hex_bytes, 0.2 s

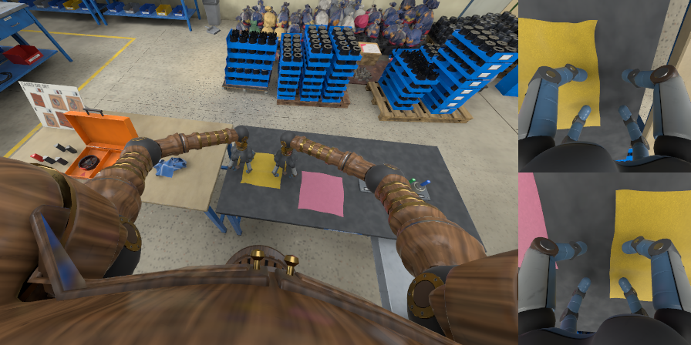R 157 913 554, 6 100 0, -59 4 80, 93, tips 0 -56 179, 56 0 179, 1 56 179, -56 0 179. L -106 916 593, -6 100 2, -80 -4 -59, 92, tips 0 56 179, 56 0 179, 0 -56 179, -56 0 179. Base. Camera 1743, 0 86 50, 100 0 0

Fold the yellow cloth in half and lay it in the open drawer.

8027FE83C8008008008688008008008008008008008008008008008008047FD83480080080087E800800800800800800800800800800800800800800800
